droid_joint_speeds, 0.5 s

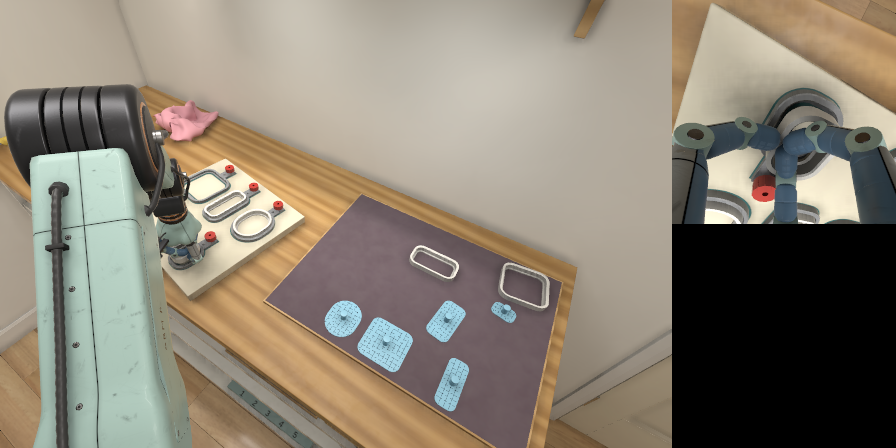R joints -52 51 86 -1 36 -26, 354 477 870, 2 9 -100, 20 98 10, 2, tips 0 -12 133, 5 5 132, -5 5 132. Torso joints 318. Base. Camera 81 -90 1551, 60 34 -72, 53 -85 4

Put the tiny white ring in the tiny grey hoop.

[0.00, 0.04, -0.01, 0.00, -0.03, 0.00, 0.92, 0.000, 0.000, 0.000, 0.000, 0.000, 0.000, 0.000, 0.000, 0.000, 0.000, 0.000, 0.000, 0.000]
